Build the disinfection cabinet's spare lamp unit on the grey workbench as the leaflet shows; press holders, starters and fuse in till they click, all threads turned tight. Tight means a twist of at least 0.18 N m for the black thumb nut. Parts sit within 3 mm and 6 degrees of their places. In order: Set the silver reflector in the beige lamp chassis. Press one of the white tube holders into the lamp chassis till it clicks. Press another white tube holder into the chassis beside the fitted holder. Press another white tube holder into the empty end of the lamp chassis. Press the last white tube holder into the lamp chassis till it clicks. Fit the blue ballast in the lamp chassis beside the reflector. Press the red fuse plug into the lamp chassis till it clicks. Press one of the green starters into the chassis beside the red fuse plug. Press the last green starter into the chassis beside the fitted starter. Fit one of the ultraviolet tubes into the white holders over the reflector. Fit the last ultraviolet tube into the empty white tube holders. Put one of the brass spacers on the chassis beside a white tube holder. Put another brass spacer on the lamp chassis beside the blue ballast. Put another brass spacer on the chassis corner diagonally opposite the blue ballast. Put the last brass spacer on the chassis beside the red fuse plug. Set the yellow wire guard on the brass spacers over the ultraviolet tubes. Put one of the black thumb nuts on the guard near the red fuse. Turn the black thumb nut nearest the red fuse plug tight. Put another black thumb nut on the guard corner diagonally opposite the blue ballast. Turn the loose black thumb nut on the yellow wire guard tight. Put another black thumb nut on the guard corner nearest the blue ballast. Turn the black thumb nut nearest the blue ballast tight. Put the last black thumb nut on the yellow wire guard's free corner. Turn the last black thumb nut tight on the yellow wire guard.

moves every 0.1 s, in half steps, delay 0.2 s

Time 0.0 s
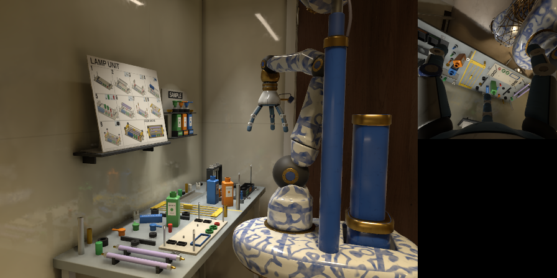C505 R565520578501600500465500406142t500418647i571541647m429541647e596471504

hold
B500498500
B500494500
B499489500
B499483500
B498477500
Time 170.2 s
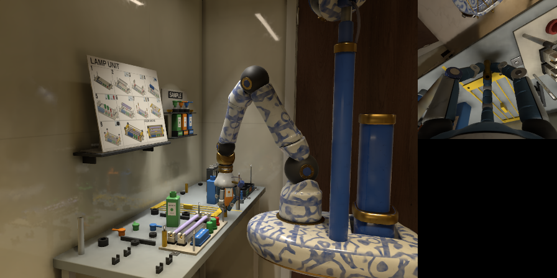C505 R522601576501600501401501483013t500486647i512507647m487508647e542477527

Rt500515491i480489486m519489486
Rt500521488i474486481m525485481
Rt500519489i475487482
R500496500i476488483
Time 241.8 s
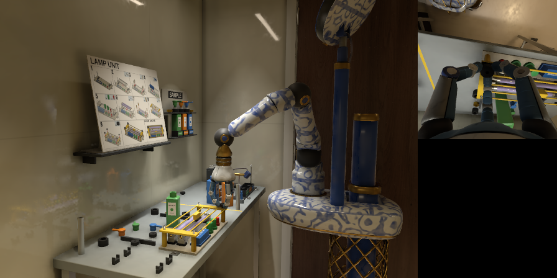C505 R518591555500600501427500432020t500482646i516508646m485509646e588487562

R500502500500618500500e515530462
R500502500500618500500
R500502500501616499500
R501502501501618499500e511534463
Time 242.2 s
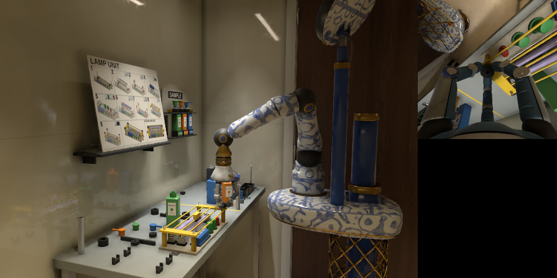C505 R518591555500600501401500511020t500482646i516508646m485509646e591493554

R501502501501618499500
R501502501501618501500e511538466
R501502501501618501500i482494491m516487490
R501502501500620500500e507540470
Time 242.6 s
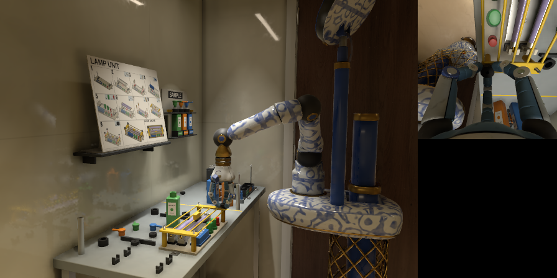C505 R518591555501600501443499582020t500482646i516508646m485509646e593500547

R501502501501618499500
R501502501501618499500
R501502501500618500500e503538477
R501502501500618500500
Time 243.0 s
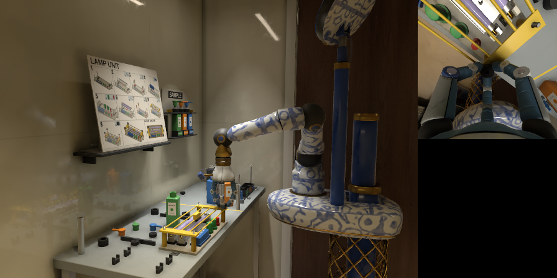C505 R518591555500600501525499597020t500482646i515509646m484509646e595507541

R501504501501618499500
R501504501501618499500e501538482
R500502500501618499500
R500502500501610499500e500534486
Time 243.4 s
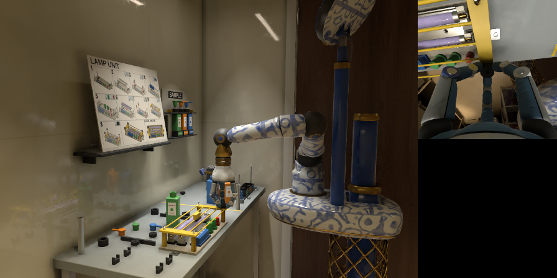C505 R518591555500600501590500544020t500482646i515509646m484509646e596514537

R500504500500570500500
R500504500500528500500
R500502500
hold
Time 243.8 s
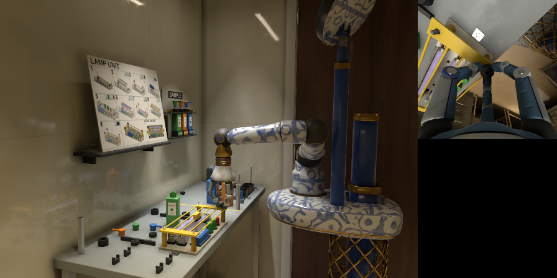C505 R518591555500600500599500483020t500482646i515509646m484509646e596521534

Rt500510496i487495494m513491493
R500502500500502500500t500503499i495498498m505497498
R500502500500504500500t500499500i501500500m499500500
R500504500500492500500t500499500i501501500m499500500
R500504500501474499500t500498500i501501500m498501500
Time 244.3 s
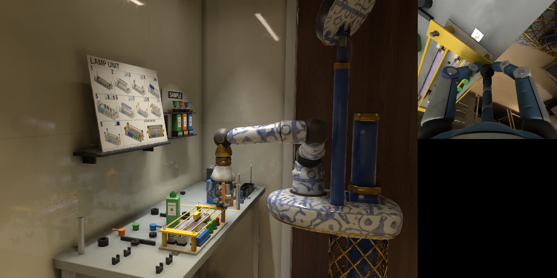C505 R518591555500600500598500480021t500481647i516509646m484509647e596521534

R500502500500438500500t500498500i501502500m498501500e497486506
R500500500500404500500t500496500i504503500m495503500
R501500501500388500500t500495500i504502500m496502500e497470514
R500500500500384500500t500497500
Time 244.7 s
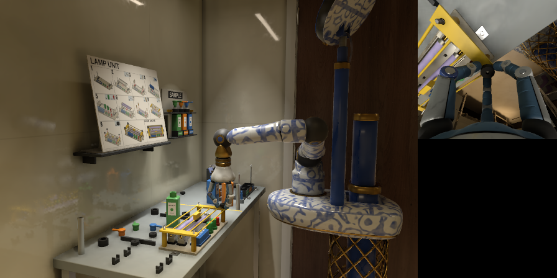C505 R518591555500600501599500511026t500479647i518511646m482510647e596520534

R499498501499386501500m499501500e497468517
R501498501499386501500
R501500501500386500500
R500498500500386500500e496468521
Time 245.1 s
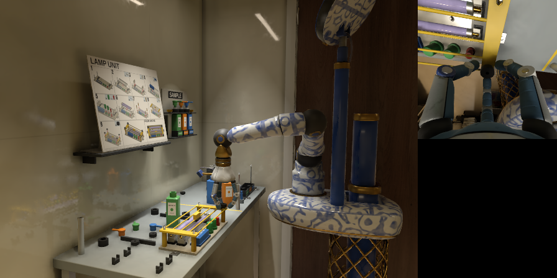C505 R518591555500600501559499581034t500475647i521512647m478512647e596513538

R499498499499386499500
R500498500499386499500e493466524
R500500500499386501500
R501500501499386501500e494466528
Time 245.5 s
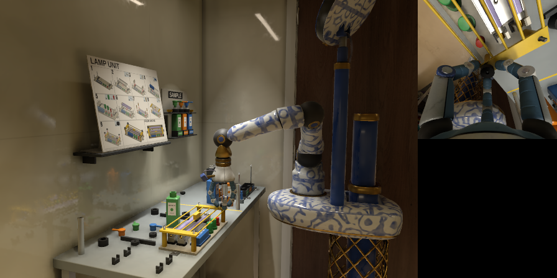C505 R518591555501600501480499598034t500475647i521512646m478512647e595506542

R501498501500386500500
R500498500500386500500
R501498499500386500500e489470531
R500498500500386500500
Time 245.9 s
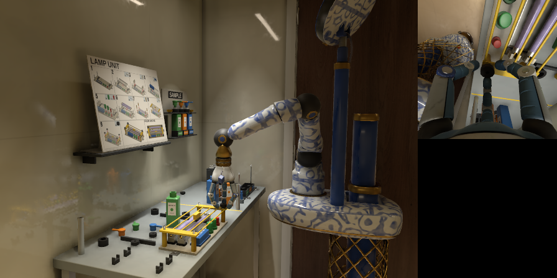C505 R518591555500600501414499551034t500475647i521512646m478512647e593498548

R500500500500386500500e487474533
R499500501499386499500
R500498500499386499500e486476534
R500498500500386500500
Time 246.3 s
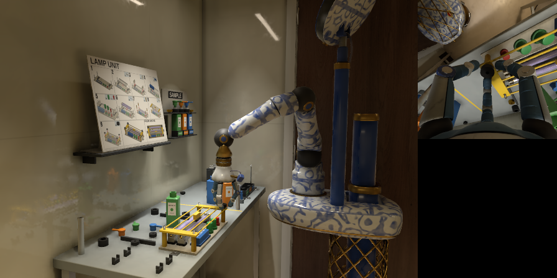C505 R518591555500600502404500471034t500475647i521512646m478512647e591492555

R500498500499386501500
R500498500500386500500e487482533
R500498500500386500500
R501500499500386500500
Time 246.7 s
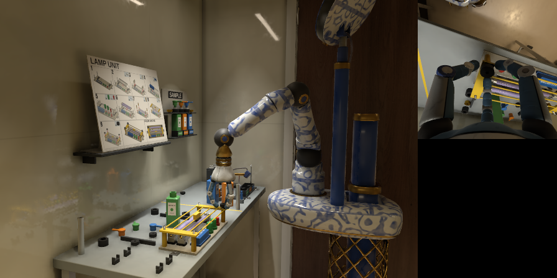C505 R518591555500600501457500410034t500475647i521512646m478512647e587487563

R500498500500386500500e486486528
R501498501500386500500
R500498500500386500500e486492525
R499500501500394500500
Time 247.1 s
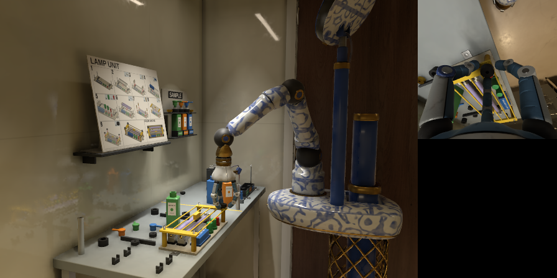C505 R518591555500600501538501408034t500475647i521512646m478512647e585484570

R500500500500432500500
R500500500500474500500
hold
hold
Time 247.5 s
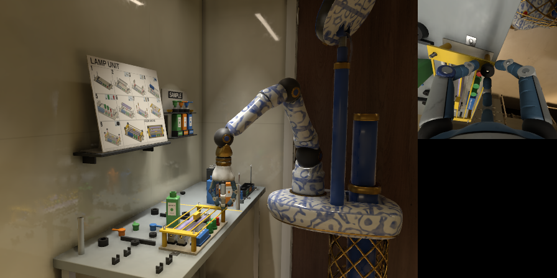C505 R518591555500600501584501446034t500475647i521512646m478512647e582482575

Rt500503500i498499500m503498500
Rt500505500i496498500m505497500
Rt500505500
Rt500505500i496498500m505497500
Rt500505500i496498500m505497500
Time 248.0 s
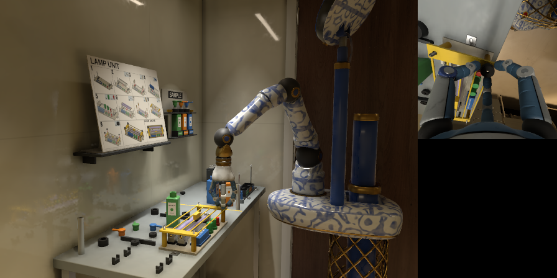C505 R518591555500600501584501446028t500478647i519511646m481511647e582482575

Rt500505500i496497500m501500500
Rt500503498i496497498m505497497
Rt500508495i489494494m512493493
R501500501500508500500t500510495i487493493m515491492
R501498501500546500500i488493494m513492493
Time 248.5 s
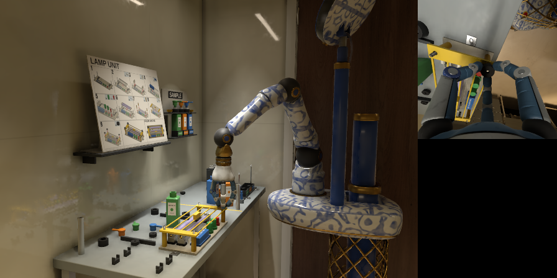C505 R518591555500600501584501446022t500481647i517510647m483510647e582482575

R500498500500588500500t500509496e513506476
R500500500500608500500t500511495i487492493m515491492
R501500501500614500500t500512494i485491492m516490491e517512469
R501500501500616500500t500514493i483491490m517490490
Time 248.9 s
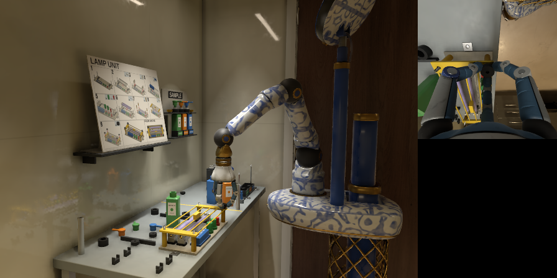C505 R518591555500600501555501416021t500482646i516509646m484509646e583483572

R503500500500614500500t500513494
R503500500500614500500m517489490e514516466
R500500500500614500500i484491491
R501500499500614500500e515522462
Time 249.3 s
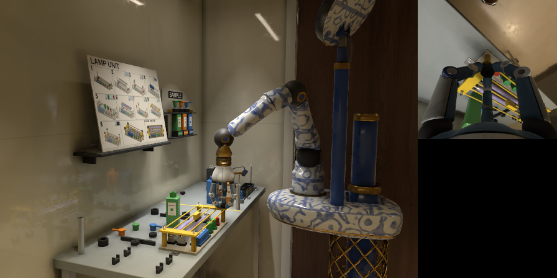C505 R518591555500600501475501403020t500482646i515510646m484509646e586485567

R501500501500614500500
R501500499500614500500
R501500499500614500500e514528463
R500500500500614500500
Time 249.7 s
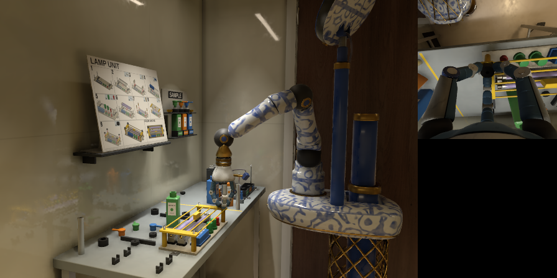C505 R518591555500600501412500453020t500482646i515510646m484509646e589489559

R500500500500614500500e511532463
R500502500500614500500
R500502500500614500500
R500500500500614500500e510536467
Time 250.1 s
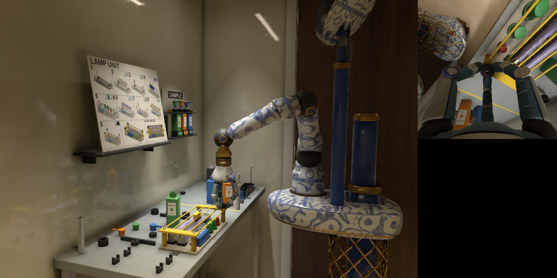C505 R518591555500600501406499534020t500482646i515510646m484509646e592495552

R500502500501614499500
R500502500501616499500
R500502500500614500500e507536473
R500502500501614501500
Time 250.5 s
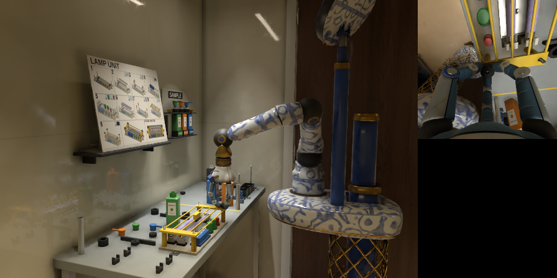C505 R518591555501600501462499592020t500482646i515510646m484509646e594502545

R500502500503614500500e506538475
R499502501500614500500
R499502501500614500500e501536479
R499502501500616500500i485490491
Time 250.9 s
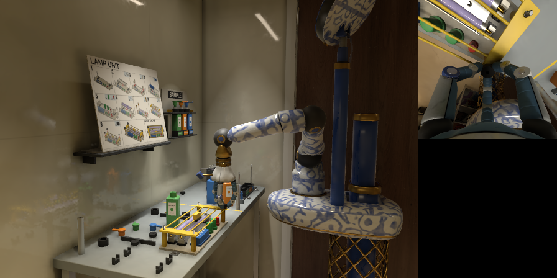C505 R518591555500600501542499591020t500482646i516510646m484509646e595510540

R499502501501616499500e501538482
R500502503501614499500
R500502503501606499500
R500502503500570500500e500520492
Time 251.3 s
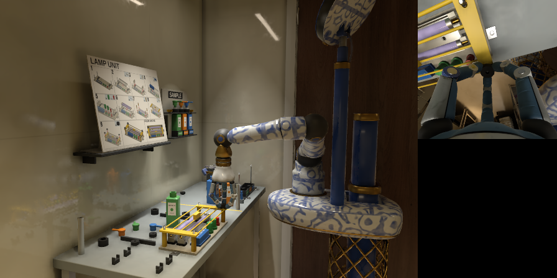C505 R518591555500600501596500530020t500482646i516509646m484509646e596517536

hold
R500502503501504499500
hold
hold
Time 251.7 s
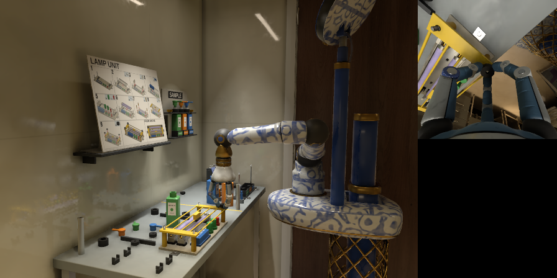C505 R518591555500600500599500489020t500482646i516509646m484509646e596521534

R500502503500504500500t500510495i488493494m513491493
Rt500503498i496497498m504497498
R500502503500494500500t500499500i501500500m499500500
R500502503500474500500t500499500i501501500m499501500
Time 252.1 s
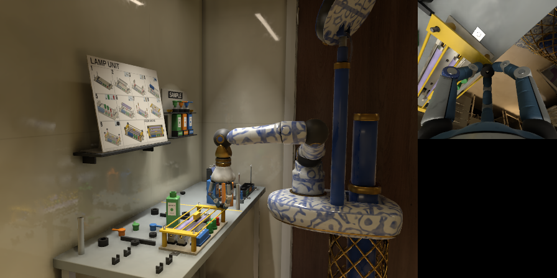C505 R518591555500600501599500487020t500482646i516509646m484509646e596521534

R500502503500436500500t500498500i502501500m499501500
R499502501500402500500t500498500m499501500e497476511
R500500500500384500500t500496500i504501500m497502500
R501500499500382500500t500496500i502501500m497502499e499468516
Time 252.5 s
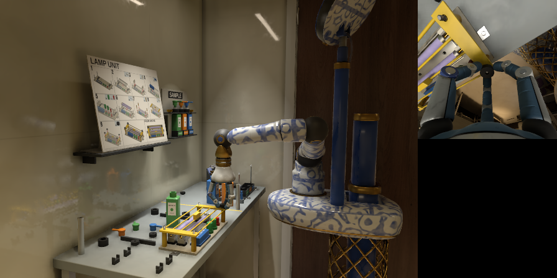C505 R518591555500600501598500518025t500480646i518511646m482510647e596519535

R500500500499382499500
R499498501500382500500i501501500m498501500e496466518
R500498500499382501500
R501500499499382501500i502498500e497466523
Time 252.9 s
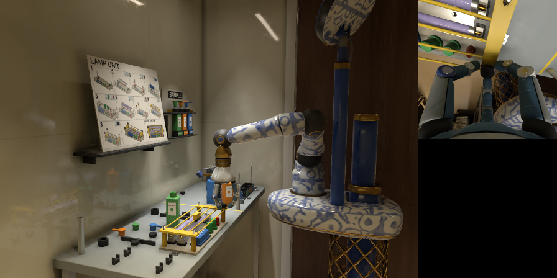C505 R518591555501600501551498586032t500476646i520513646m479512646e595512538

R499500499497380500500i502496500
R497498497497380500500e493466527
R497498494499382501500i507490501
R500500497500382500500i505494501
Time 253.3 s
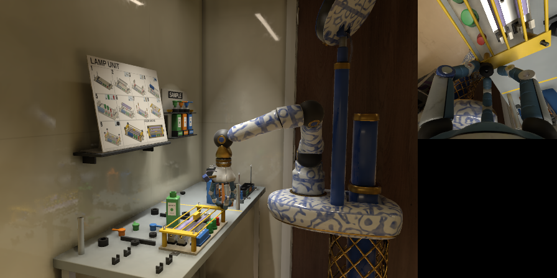C505 R518591556501600501468499595033t500476646i515519645m478512646e594505543

R500498500500382500500i504495501e489464531
R499498501499382501500i503497501
R500498500499382501500t500500501i500501500e489468534
R500498500500382500500
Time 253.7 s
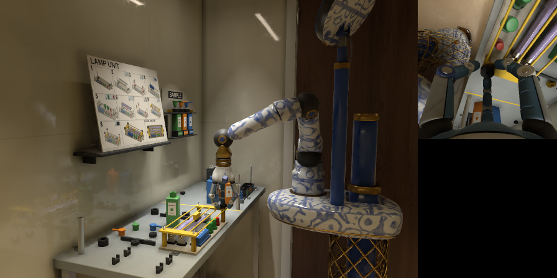C505 R518591555500600502407499537033t500476646i523510647m478512646e593497549

R500498500500384500500i499503500
R500498500499382499500t500499500e486476534
R500498500500382500500
R500500500500382500500
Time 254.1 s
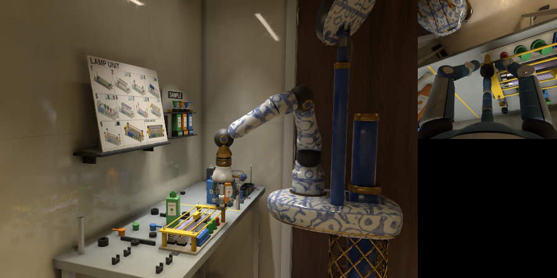C505 R518591555500600501411500455033t500476647i522512647m478512646e590490557

R501500501500382500500e485480535
R499498501500384500500
R500498500500382500500
R500498500500382500500e486486531
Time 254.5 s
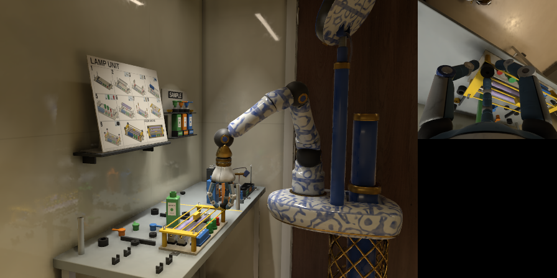C505 R518591555500600501476501403034t500475647i522513647m478512646e587486564

R501498501500384500500
R501498499500392500500
R500500500500430500500e492496514
R500500500500474500500
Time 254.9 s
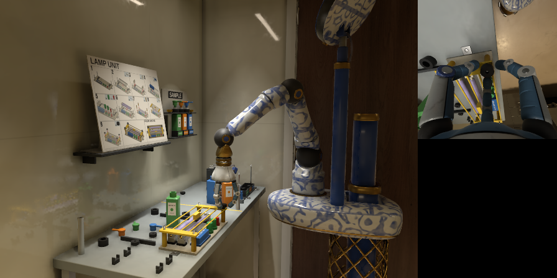C505 R518591555500600501557501418034t500475647i522513647m478512646e584483571

hold
hold
Rt500503500i497498500m502499500
Rt500505500i496497500m504498500
Rt500505500i495497500m504498500
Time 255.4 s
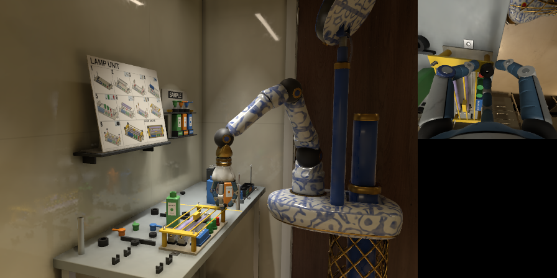C505 R518591555500600501573501432034t500475647i522513647m478512646e583482573

Rt500505500i495497500m504498500
Rt500505500i495497500m504498500
Rt500501500i499500500m504498500
Rt500502499i498499499m501499500
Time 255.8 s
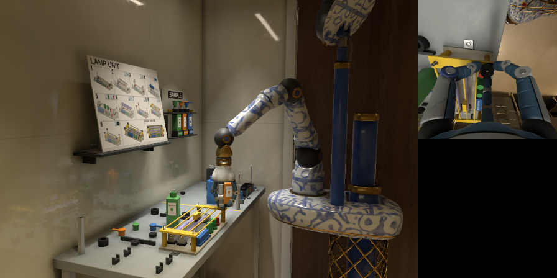C505 R518591555500600501573501432025t500480647i518510647m482510647e583482573

Rt500507497i491495495m507496496
Rt500512495i485491492m513492493
Rm512493493
R500498500500508500500
R500498500500548500500i487492493
R500500500500590500500m511493494e511508477
R500500500500614500500t500511495i486492493m511492494
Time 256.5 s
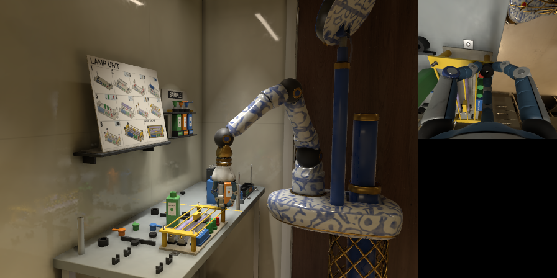C505 R518591555500600501571501430021t500481647i516509647m485509646e583483573

R500500500500618500500t500513494i485491492m513491493e515514467
R500500500500620500500t500514493i483490490m515490491
R500500500500620500500i482489490m515489491e517518463
R500500500500620500500t500514493
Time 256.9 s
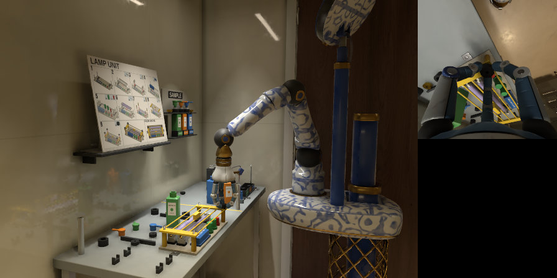C505 R518591555500600501506501400020t500482647i516509647m485510646e586485567

R501500501500620500500e515522462
R501500501500620500500
R501500501500620500500e515526462
R501500501500620500500
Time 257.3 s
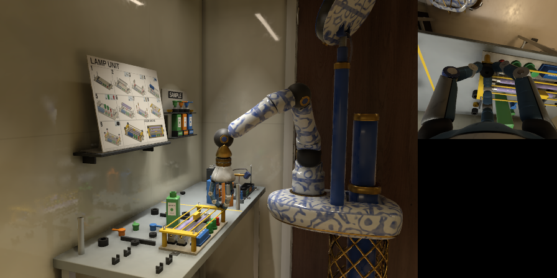C505 R518591555500600501427501431020t500482646i515509646m485510646e589489560

R501502501501618499500
R501502501501620499500e513536462
R501502501501620499500
R501502501501620501500
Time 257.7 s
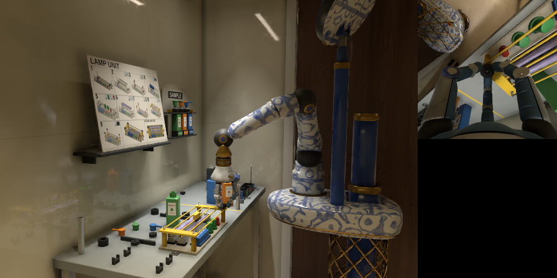C505 R518591555500600501401500512020t500482646i515509646m485510646e591494553

R501502501500620500500e511538466
R500502500501618499500
R500502500501618499500
R501502501501620499500m514488491e507538473
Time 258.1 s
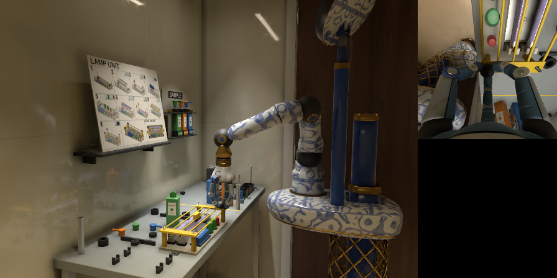C505 R518591555500600501445499584020t500482646i516509647m485510646e594502545

R500502500500620500500
R500502500503620500500e504540476
R500502500501620499500
R500502500501620499500e500538480
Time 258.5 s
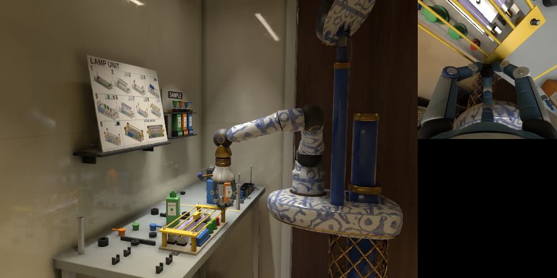C505 R518591555500600501528499596020t500482646i515509646m485510646e595509540

R500502500500618500500
R500502500500620500500e503538483
R499502501500612500500
R499502501501572499500
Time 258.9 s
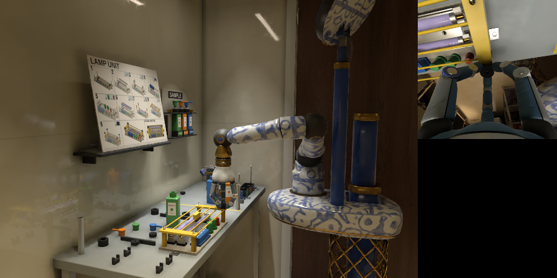C505 R518591555500600501591499541020t500482646i515509646m485509646e596517536

R499502501501528499500
Ri484488490m514487491
hold
R499502501500500500500t500511495i487491493m511490493
